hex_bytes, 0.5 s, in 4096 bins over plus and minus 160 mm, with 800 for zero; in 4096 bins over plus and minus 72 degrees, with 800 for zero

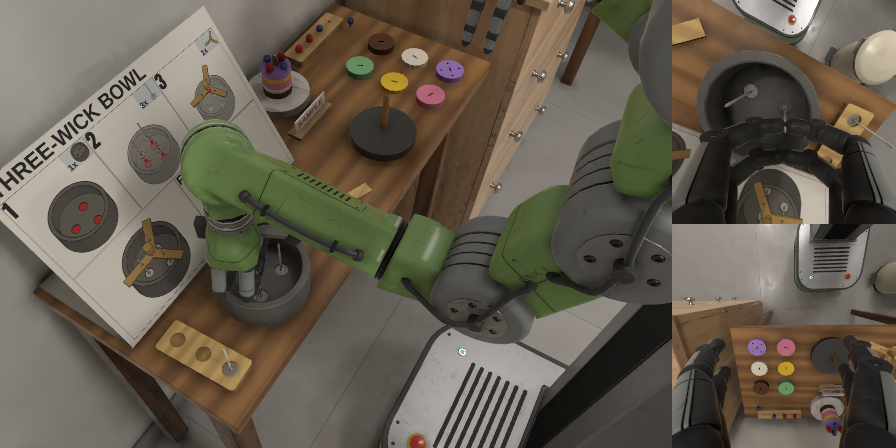R 269 577 819, 0 100 0, -51 0 -86, 126, tips 18 -74 147, 18 74 147, -18 74 147, -18 -74 147. L -120 723 411, 0 100 0, -12 0 -99, 0, tips 18 8 130, 18 -6 131, -18 -6 130, -18 6 130. Base. Camera 793, 1 82 57, 100 -1 0

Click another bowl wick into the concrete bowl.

8067FE7FF8008008000008008008008008008008008008008008008008077FE7D0800800800FFF8008218178007D581B8007C881B80083981C800800800
